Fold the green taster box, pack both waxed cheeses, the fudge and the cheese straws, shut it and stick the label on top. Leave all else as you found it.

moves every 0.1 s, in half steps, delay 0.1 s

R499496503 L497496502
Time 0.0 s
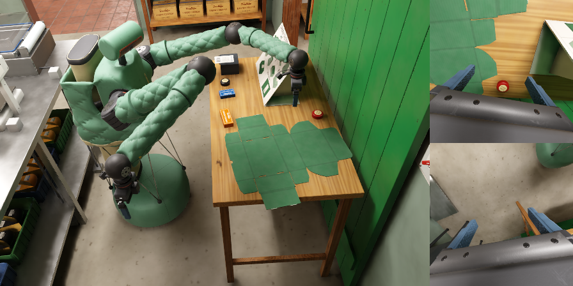C545 R402778455500600500513500599110e470698557 L578779604500600500512500599110e509742709

R498494501
R497490502e508504502 L497490502e502504485
R497484502e508498502 L499482503e502496485
R499476503e509490504 L498476504e502488485
R499470503e509486504 L497472502e502484485
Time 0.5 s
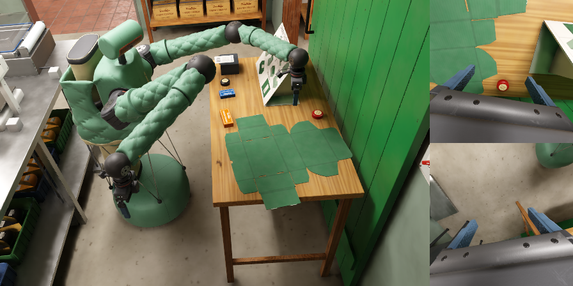C545 R402776455500600500513500599110e470697557 L578777604500600500512500599110e509740709

R497464502e509480504 L498464501e503478482
R497458502e508476502 L498458501e503472482
R498454501e509472504 L497454502e501470483
R499446503e509468506 L498448504e501466483
R498448504e509470506 L498448504e503466482
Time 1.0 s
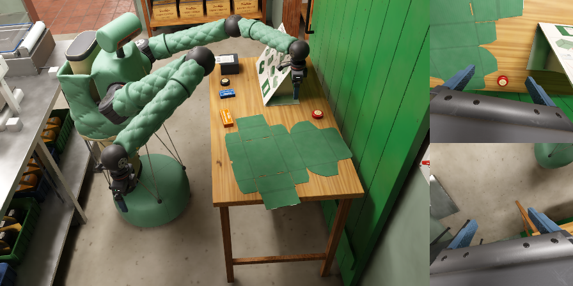C545 R402764455500600500513500599110e470685557 L578765604500600500512500599110e508729709

R497450502e509470504 L498450504e503466482
R497458502e510472501 L498456501e503470482
R498456501e509470504 L498456501e503468482
R498454501e509470504 L498456501e503468482
R498454504e509470504 L498454504e503468482
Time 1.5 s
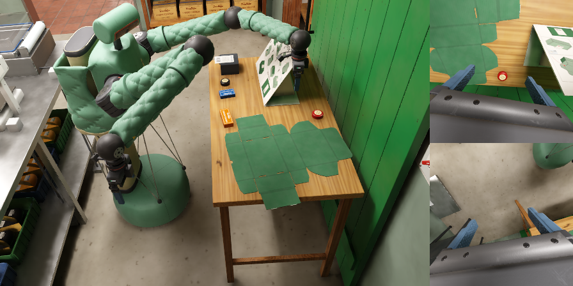C545 R402752455500600500513500599110e469673557 L578753604500600500512500599110e508717709

R498456504e509470504 L498454504e503468482
R498456501e509470504 L497456502e503468482
R498458501e511474502 L497460502e503470482
R497456502e509472504 L497456502e503470482
R498456504e509472504 L497456502e503470482
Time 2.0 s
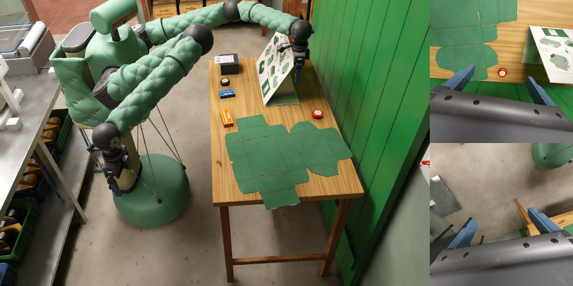C545 R402741455500600500513500599110e469662557 L578742604500600500512500599110e508706709

R498454504e509472504 L498454504e503468482
R498454501e509472504 L498454504e503468482
R497456502e509474504 L497456502e502472480
R497460502e511474502 L498460501e503474479
R498458504e511472502 L499458503e503470482
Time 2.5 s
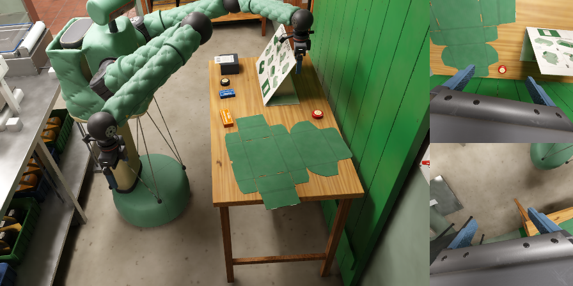C545 R402730455500600500513500599110e469651557 L578731604500600500512500599110e508695709

R499452503e510468505 L498454504e503464482
R499452503e509468504 L497452502e503464482
R497452502e509470504 L497452502e502466480
R497454502e509472504 L497456502e503470479
R497456502e509472504 L498456504e502470480
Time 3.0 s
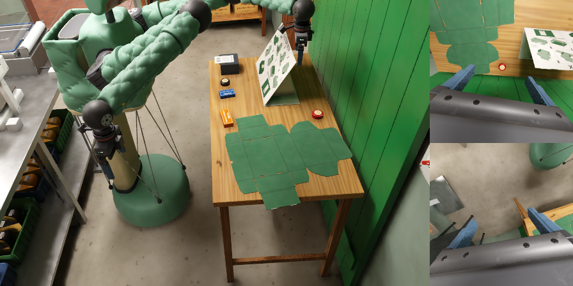C545 R402718455500600500513500599110e469639557 L578719604500600500512500599110e508683709

R497458502e511474502 L498458504e502472480
R498456504e512474504 L498456504e503470479
R499452503e510470505 L497452502e503466479
R497452502e509470504 L497452502e503466479
R497454502e509472504 L497454502e503468479
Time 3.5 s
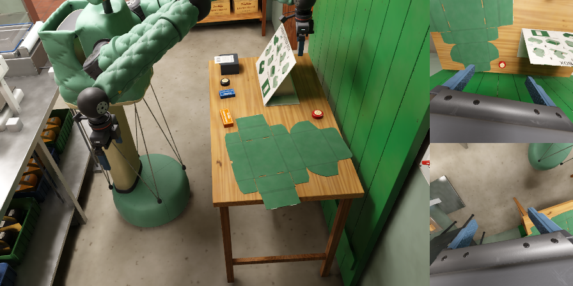C545 R402707455500600500513500599110e469628557 L578708604500600500513500599110e508672709

R497454502e510472505 L498456504e503468479
R498456504e510474505 L498458504e503470479
R498456504e510472505 L498456504e503470479
R498456504e511472502 L497456502e503470479
R497454502e511472502 L497454502e502468477
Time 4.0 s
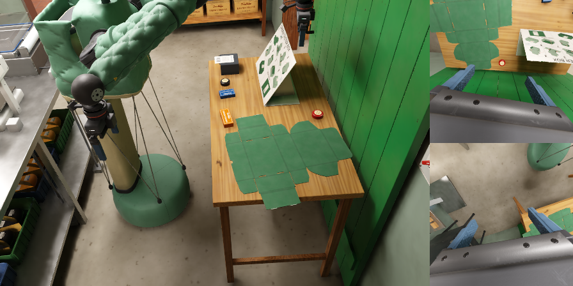C545 R402696455500600500513500599110e469617557 L578697604500600500512500599110e508661709

R497454502e509472504 L497454502e502466477
R497458502e510474505 L498458504e502470477
R497458502e510474505 L498458504e503472479
R499458503e512476504 L498458504e503472479
R499458503e512474504 L497460502e503470479
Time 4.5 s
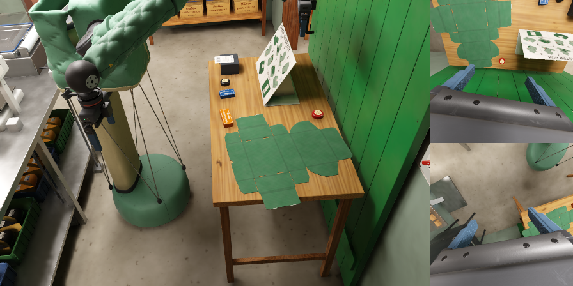C545 R402685455500600500513500599110e469606557 L578685604500600500512500599110e508649710

R498464504e511474502 L497464502e503472479
R497470502e511480502 L498470504e503478479
R497476502e511490502 L498478504e503488479
R497484502e512502504 L498486504
L497490502
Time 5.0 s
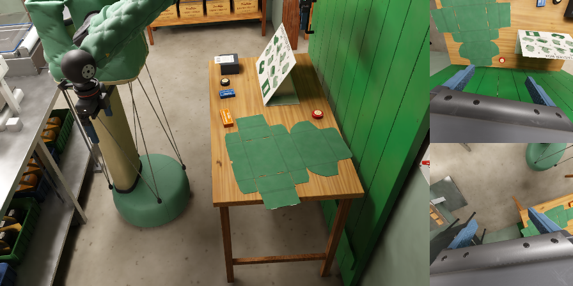C545 R402679455500600500513500599110e469599557 L578680604500600500513500599110e509643710

R498494504
L498494504
hold
hold
hold
B500498500
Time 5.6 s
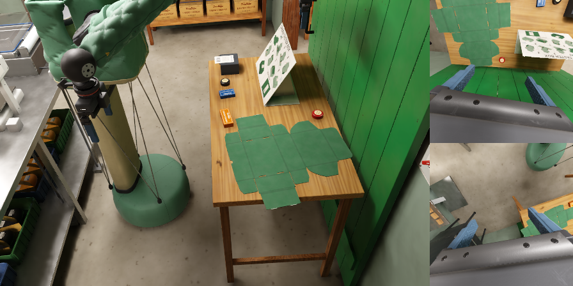C545 R403678455500600500513500599110e470598557 L578679604500600500513500599110e509642710

B500495500
B501490500
B502485500
B502481500
B502476500
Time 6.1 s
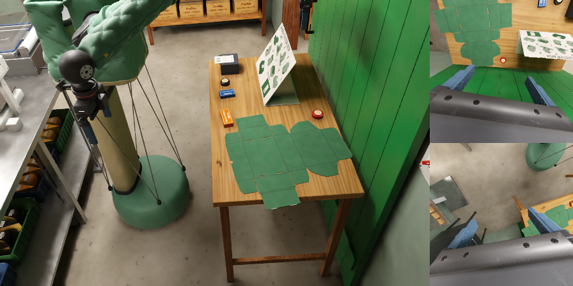C545 R402678450500600500513500599110e469598550 L578679599500600500512500599110e508642703

B502472500
B502469500
B503464500
B503461500
B503459500
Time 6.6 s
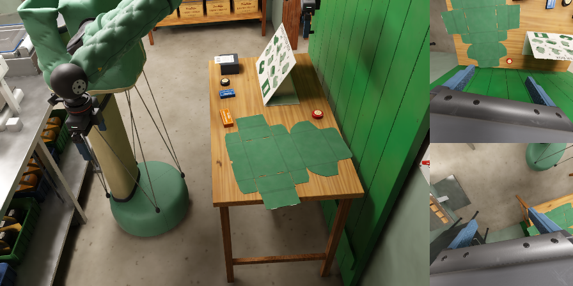C545 R401678433500600500513500599110e468598532 L577679582500600500512500599110e507642685

B504455500
B504453500
B504451500
B504449500
B504449500
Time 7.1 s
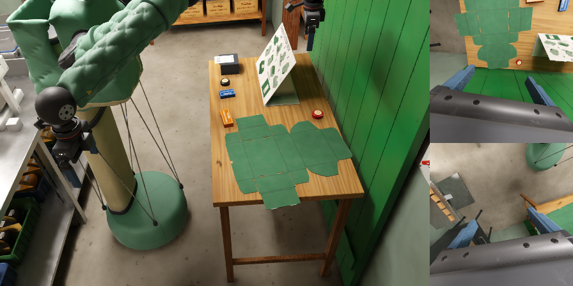C545 R401678408500600500512500599110e467598506 L576679557500600500512500599110e506642660

B505448500
L496496505 B505447500
B504447499
B504448500
B505449500
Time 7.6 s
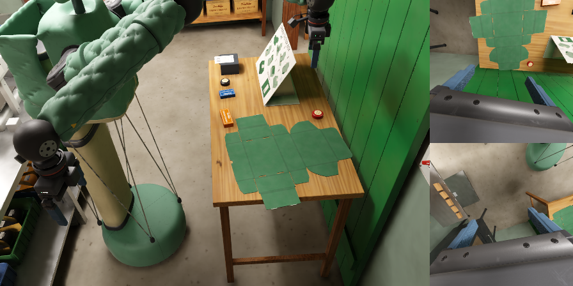C545 R399678379500600500513500599110e466598478 L575679528500600500513500599110e505642631

B504451500
B503454499
B504454500
B504458500
B503461500
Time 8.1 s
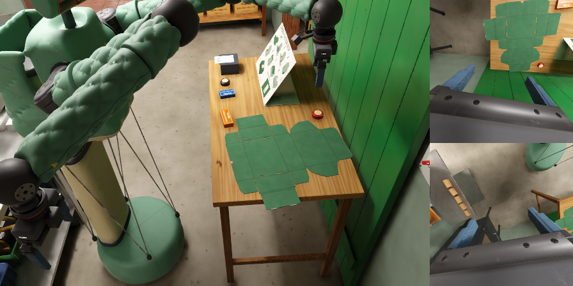C545 R398678353500600500513500599110e465598453 L573679502500600500512500599110e504642606

B503465500
B503467500
B502471500
B502476500
B502480500
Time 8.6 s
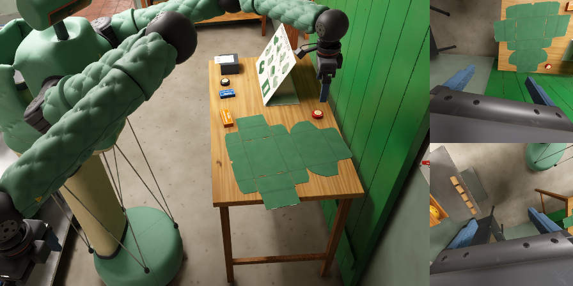C545 R398678337500600500513500599110e465598439 L573679486500600500512500599110e503642592

B501484500
B501489500
B501494500
hold
hold
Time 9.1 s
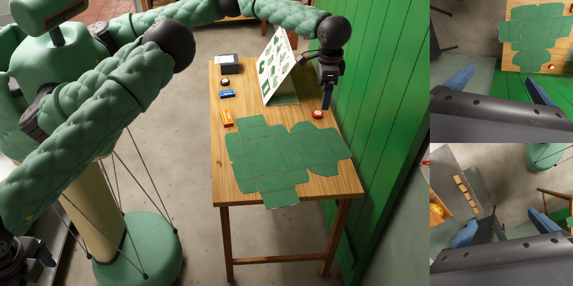C545 R397678329500600500513500599110e464598432 L572679478500600500513500599110e503642585

hold
hold
hold
R497500499 L496498500
E513505
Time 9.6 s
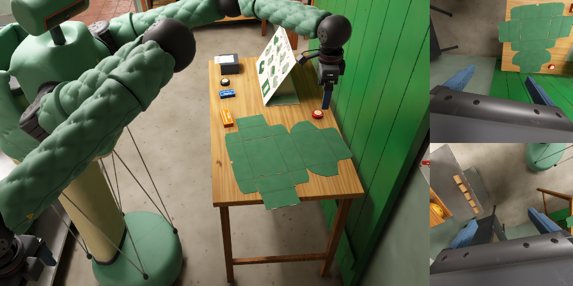C545 R397678329500600500513500599110e464598431 L573679478500600500512500599110e503642584

E538514
E572526
E604537
L497496504 E627545
E637548
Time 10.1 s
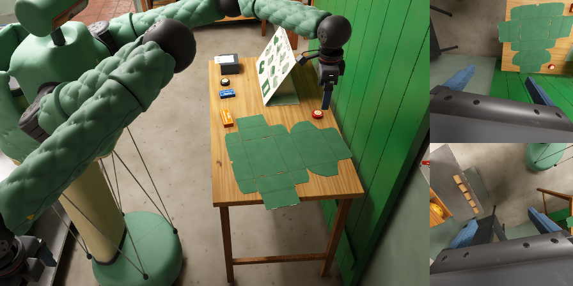C545 R397678330500600500513500599110e464598431 L573679479500600500512500599110e503642585

E630546
E609539
E577528
hold
hold
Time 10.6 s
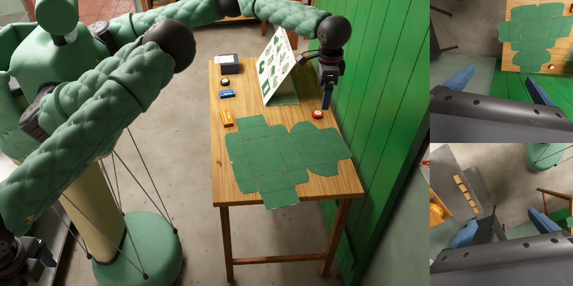C545 R397679329500600500513500599110e464598431 L573679478500600500512500599110e503642584

hold
hold
hold
hold
hold
R493476495492514514460 L490508513500500500460
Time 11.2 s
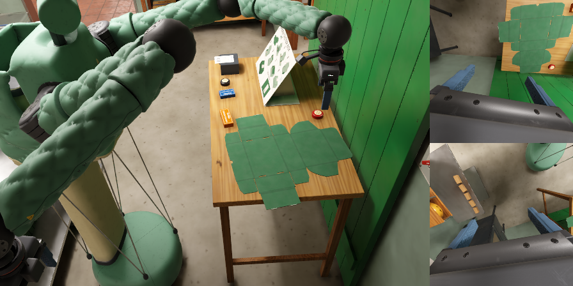C545 R397678329500600500513500599110e464598431 L573679478500600500512500599110e503642584

R491456485483528530460e560580533 L484520524500498500460
R490440481478538543460e569604537 L479532535498496499460
R488428478473546551460e574638524 L475538540498498499460
R486424477470550557477e576670505 L473542541497498501463
R486424475469552561500e565688483 L470540537499496502500
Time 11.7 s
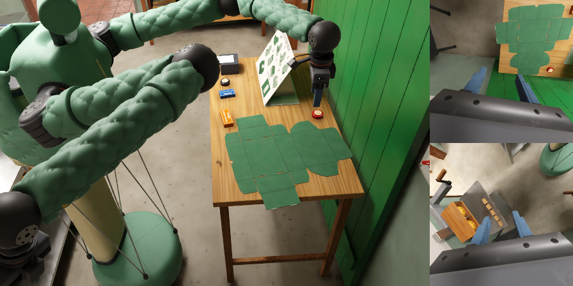C545 R395662324458590487541531586046e480626437 L567688487500600499510501599045e504647597

R488426478469550561500 L468540537500496500500
R491428485470548563500 L468540537
R496428494470546563500 L468540541497498501500
R505432504468544567500e497696449 L470540542497496501500
R514438514470540568500e481688447 L472540543
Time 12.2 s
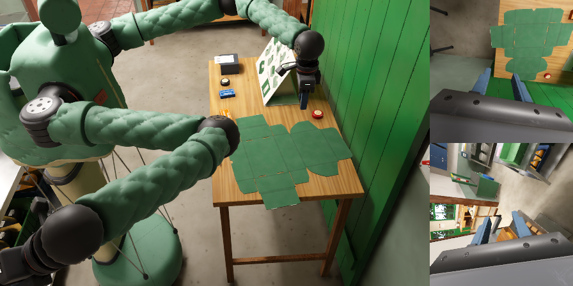C545 R395644320412548496539577550046e486673424 L560700496500600498507502600045e502652611

R525446523474538569500e467686448 L472540543500496500500
R537458532476534570500 L473542541e495530528
R545462538478528569500 L475532535497496501500
R553482550485520567500 L475534535
R566498561490516567500e433676511 L472538536
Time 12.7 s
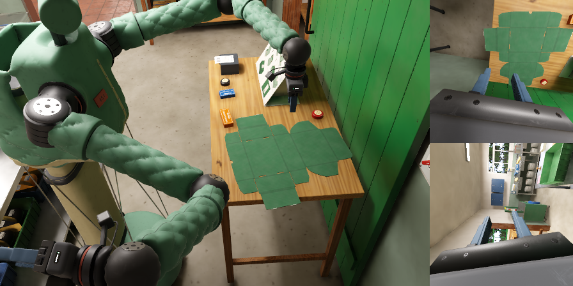C545 R407634329402488518493596526046e475720414 L553711506500600497504503600045e500658624

R577508570494512567500e430668530 L473538539498498499500
R584518580499508566500e423662546 L474540543498496499500
R591530585503504566500e413660560 L471544544
R598534588505502567500e403650564 L468546545500496500500
R604540590504504569500e390642563 L467550545499496502500
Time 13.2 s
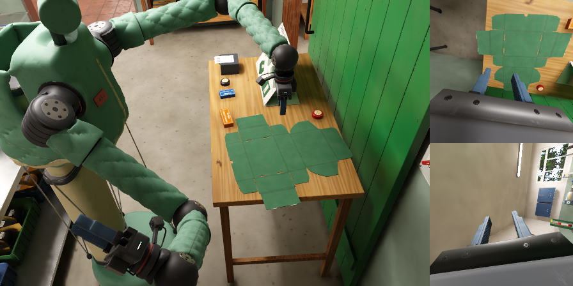C545 R431641349428434522439575526046e453762427 L546724517501600497502503600045e496664636

R607544591504504571500e379632559 L467550545497496501500
R610544590505504573500e372618549 L466550547498496499500
R610544590504504571500e370600538 L466548547498496499500
R614550592504504571500e366588527 L466548547500496500500
R612552591504502571500e365572514 L469550545500496500500
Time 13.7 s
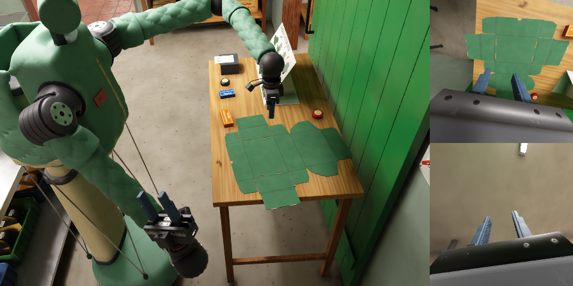C545 R461653373484403519407522530046e420792440 L537737529501600495498505600045e490671649

R615556590505502573500e361562495 L466554547499496502500
R615554590505504573500e362546468 L468550547497496501500
R612554586504504571500e369528434 L467548543498496499500
R600554578502502564500e384510409 L470544537
R581548565502502555500 L475536531500498500500
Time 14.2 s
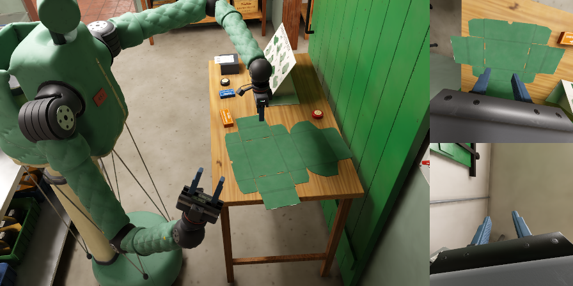C545 R492669397545412514413461531046e384803430 L529752541501600494495506600045e482678661

R575544559501502550500 L477534530499496502500
R564542554500500543500 L479530526
R551538549498500538500 L482524523498498499500
R545536544498500536500 L483522521
R544534546496500535500 L482524523500498500500
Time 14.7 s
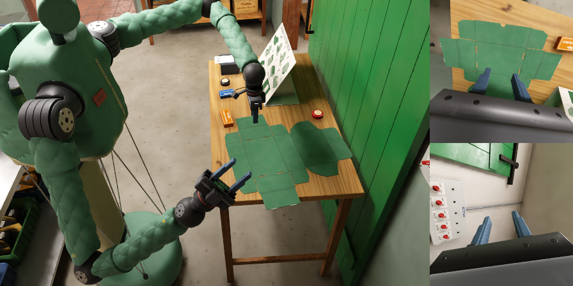C545 R509681411575435513435431531046e366790394 L524760548501600493492507599045e477682668

R542542550494498536500e494396351 L482524523
R541550553491496537500e509392367 L481526525500498500500
R539554557488494540500e522390382 L480528528
R536562564485492541500e536386396 L479532530498498499500
R537582580479488547500e551378402 L475538535498496499500
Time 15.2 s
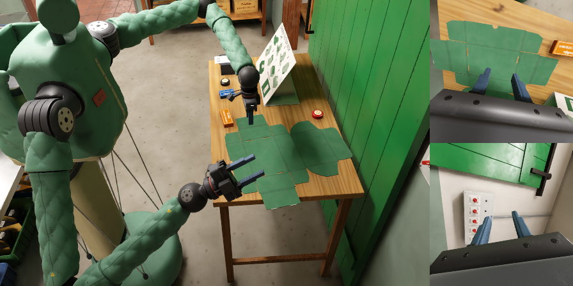C545 R520696426592467521462415535046e367763361 L519768555501600493490508599045e471685673

R533602589471484555500e567376415 L470544542
R521614593466478557500e574390435 L467546545498496499500
R508620592461474553500e577414460 L468548547498496499500
R497626592457470552500e581446486 L466550547500496500500
R489630591455466551500e583484512 L466550547498496499500
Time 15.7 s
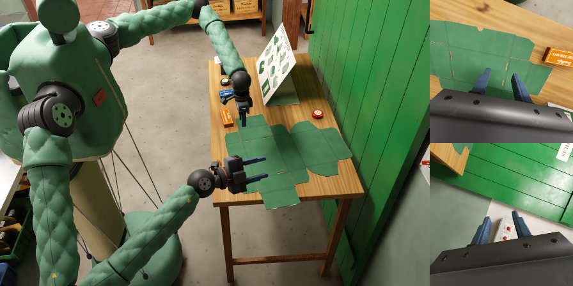C545 R526728450589523539495419559046e383740347 L511782567502600492487509599045e462690682

R485630591454462550500e595498526 L466552547498496499500
R483624588454464548500e608494531 L469550545498496499500
R483626584456464549500 L466550547499496502500
R483624579456466549500 L469546544499496502500e476510516
R480626580454464548500 L473538534e481506514
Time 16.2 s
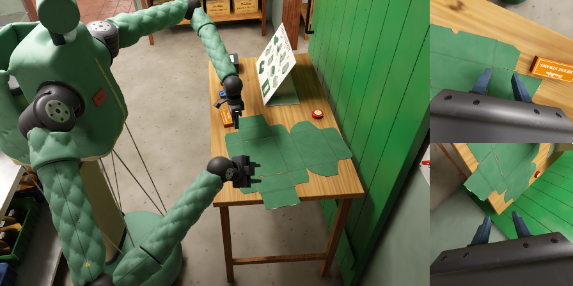C545 R522760470556570544501447584046e403739353 L504795578501600490483510598045e453693689

R479622578455466547500 L483522521
R479620573456466549500 L489510511
R480610565458468545500
R483590553465474538500
R485568542473480528500
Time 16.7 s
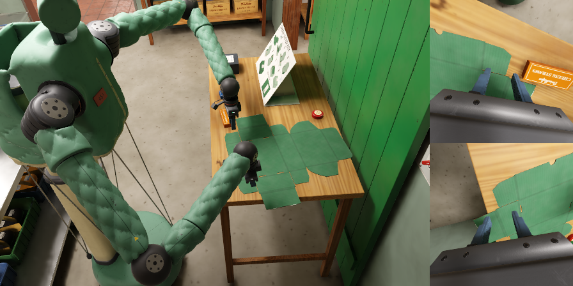C545 R517795492505598517486484598046e439745381 L501800583501599490483510598045e449694692

R491532518486490514500
hold
hold
hold
hold
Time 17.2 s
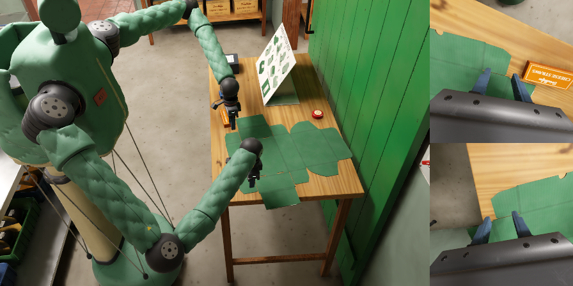C545 R516800494498599510482490598046e443746386 L501799582502600490483510598045e449694692

hold
R500496500 L498496499
hold
L497496497
hold
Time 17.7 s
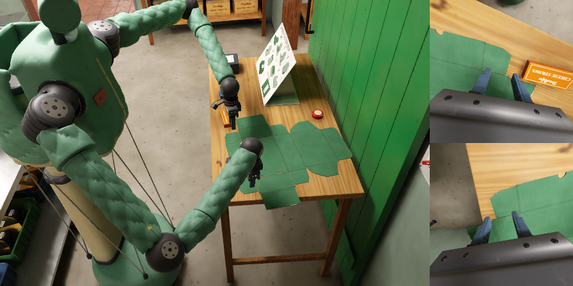C545 R517799495498599510482489598046e443746386 L501799583501599490483510598045e449694692

hold
hold
Re519478501
Re530456495
Re533446492
